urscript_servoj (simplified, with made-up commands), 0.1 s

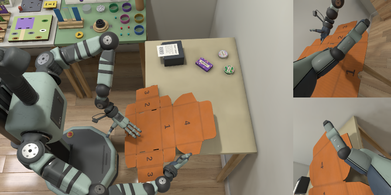R joints 80 35 61 55 -26 -33 30, 666 -123 877, -1 100 6, 88 4 -47, 42, tips 98 35 41, 18 89 104, 3 90 105, -11 90 102. L joints 103 21 57 131 35 51 -36, 397 -9 805, 15 -10 -98, -79 59 -18, 81, tips 103 -20 37, 23 -121 81, 4 -129 85, -16 -125 78. Torso joints 656. Base. Camera 576 -541 2155, -5 47 -88, 100 -1 -5
right: servoj([1.3960, 0.6115, 1.0591, 0.9654, -0.4473, -0.5734, 0.5317])
right: rq_move(123)
right: set_thumb([0.098, 0.035, 0.041])
right: set_index([0.018, 0.089, 0.104])
right: set_middle([0.003, 0.090, 0.105])
right: set_ring([-0.011, 0.090, 0.102])
left: servoj([1.8016, 0.3625, 0.9964, 2.2866, 0.6082, 0.8886, -0.6267])
left: rq_move(0)
left: set_thumb([0.103, -0.020, 0.037])
left: set_index([0.023, -0.121, 0.081])
left: set_middle([0.004, -0.129, 0.085])
left: set_ring([-0.016, -0.125, 0.078])
set_torso([0.656])
set_base([0.000, 0.000, 0.0000])

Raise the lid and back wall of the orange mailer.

right: servoj([1.3955, 0.6114, 1.0587, 0.9653, -0.4476, -0.5724, 0.5306])
right: rq_move(125)
right: set_index([0.018, 0.090, 0.104])
left: servoj([1.7430, 0.2733, 1.0398, 2.1149, 0.6586, 0.9095, -0.5390])
left: set_thumb([0.103, -0.020, 0.036])
left: set_index([0.023, -0.120, 0.081])
left: set_ring([-0.015, -0.123, 0.080])
set_base([0.000, 0.000, -0.0002])
